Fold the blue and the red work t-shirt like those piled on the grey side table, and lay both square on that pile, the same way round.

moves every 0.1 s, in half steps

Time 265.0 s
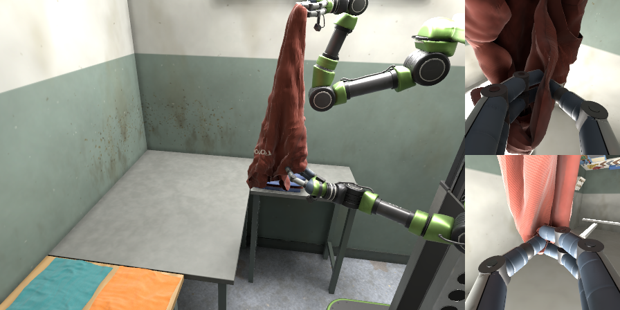C527 R555500508430514429572512432000t500496644i512505647m488507646e593579538 L556634484429476566432500427000t500509647i512493648m488494648e673639403

R504506516 L498500485498490499500
R505506520502504499500 L499500483496488499500
R504508522503504497500 L498500479496486499500
R504508524505504497500 L496500476497484497500
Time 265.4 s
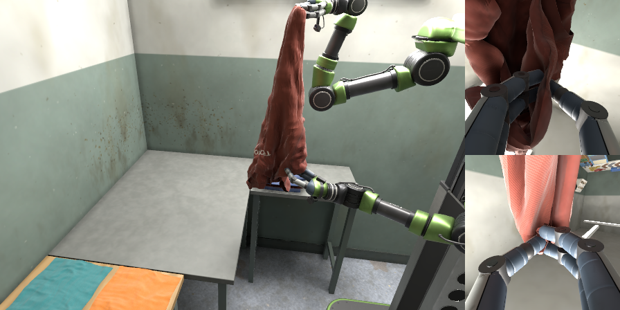C527 R555501511429516431571512430000t500496644i512505647m488507646e593579540 L555634481425478562436499423000t500509647i512493648m488494648e673639403

R503510526505504497500 L496500476497484497500
R503510528505504497500 L497498474497482497500
R502512530505504497500 L496498472495482495500
R504514530505504497500 L496496472495482495500
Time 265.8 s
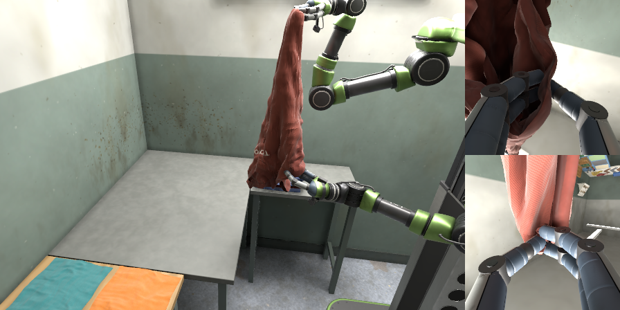C527 R555503515428519433569513429000t500496644i512505647m488507646e594580544 L554634477419480555444499417000t500509647i512493648m488494647e673638403

R503516532505504495500 L494496469496480493500
R503516534505504495500 L494496469496480493500
R503518534505504495500 L493494467494480490500
R502520536507506496500 L493494465494480490500
